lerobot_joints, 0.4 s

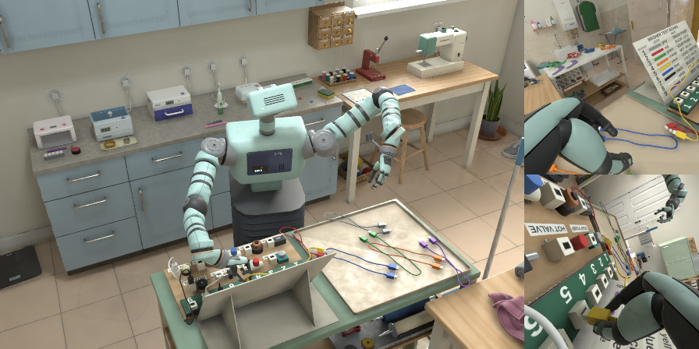R joints 80 34 -22 39 132 -113 -65, 667 -165 79, 27 28 -92, -35 92 18, 5, tips 14 27 105, 13 53 106, 6 37 54. L joints 59 130 -41 120 155 -49 31, 426 332 247, 0 -50 -87, -100 0 0, 15, tips 12 -20 104, 13 -59 105, 6 -36 62. Torso joints 184. Base. Camera 1917 -264 1320, -83 11 -55, 14 99 -2
{"right_j1.pos": 80.1, "right_j2.pos": 34.0, "right_j3.pos": -21.8, "right_j4.pos": 38.5, "right_j5.pos": 132.0, "right_j6.pos": -112.6, "right_j7.pos": -65.3, "right_grip.pos": 7, "right_thumb_x.pos": 13.6, "right_thumb_y.pos": 27.3, "right_thumb_z.pos": 104.8, "right_index_x.pos": 12.6, "right_index_y.pos": 53.4, "right_index_z.pos": 106.0, "right_middle_x.pos": 5.7, "right_middle_y.pos": 37.3, "right_middle_z.pos": 54.2, "left_j1.pos": 58.7, "left_j2.pos": 130.5, "left_j3.pos": -40.8, "left_j4.pos": 120.1, "left_j5.pos": 155.0, "left_j6.pos": -48.6, "left_j7.pos": 30.8, "left_grip.pos": 19, "left_thumb_x.pos": 12.5, "left_thumb_y.pos": -19.9, "left_thumb_z.pos": 104.4, "left_index_x.pos": 13.0, "left_index_y.pos": -58.9, "left_index_z.pos": 105.0, "left_middle_x.pos": 5.5, "left_middle_y.pos": -36.1, "left_middle_z.pos": 61.9, "t1.pos": 184.5, "forward.pos": 0.0, "left.pos": 0.0, "turn_left.pos": 0.0}

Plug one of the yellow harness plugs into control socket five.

{"right_j1.pos": 79.5, "right_j2.pos": 34.5, "right_j3.pos": -24.3, "right_j4.pos": 44.9, "right_j5.pos": 126.9, "right_j6.pos": -110.3, "right_j7.pos": -63.4, "right_grip.pos": 0, "right_thumb_x.pos": 13.6, "right_thumb_y.pos": 34.2, "right_thumb_z.pos": 102.8, "right_index_x.pos": 13.8, "right_index_y.pos": 44.1, "right_index_z.pos": 103.0, "right_middle_x.pos": 5.7, "right_middle_y.pos": 37.3, "right_middle_z.pos": 55.4, "left_j1.pos": 58.7, "left_j2.pos": 130.4, "left_j3.pos": -40.7, "left_j4.pos": 120.1, "left_j5.pos": 155.0, "left_j6.pos": -48.6, "left_j7.pos": 30.9, "left_grip.pos": 19, "left_thumb_x.pos": 12.5, "left_thumb_y.pos": -19.8, "left_thumb_z.pos": 104.4, "left_index_x.pos": 12.9, "left_index_y.pos": -58.7, "left_index_z.pos": 105.0, "left_middle_x.pos": 5.5, "left_middle_y.pos": -36.6, "left_middle_z.pos": 61.2, "t1.pos": 184.4, "forward.pos": 0.0, "left.pos": 0.0, "turn_left.pos": 0.0}
